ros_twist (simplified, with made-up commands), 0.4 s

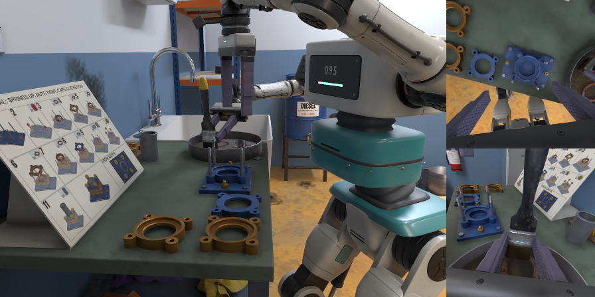R 371 -296 73, 67 60 -43, 66 -75 -4, 50. L 368 -61 204, 0 0 -100, 0 -100 0, 128. Base. Camera 648 726 331, -28 -92 -27, -95 30 -2

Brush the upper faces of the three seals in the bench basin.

right_twist: {linear: {x: 0.048, y: -0.053, z: -0.003}, angular: {x: -0.14, y: -0.10, z: 0.02}}
right_gripper: {position: 0.040}
left_twist: {linear: {x: 0.000, y: 0.000, z: 0.000}, angular: {x: 0.00, y: 0.00, z: 0.00}}
left_gripper: {position: 0.128}
cmd_vel: {linear: {x: 0.000, y: 0.000}, angular: {z: 0.000}}
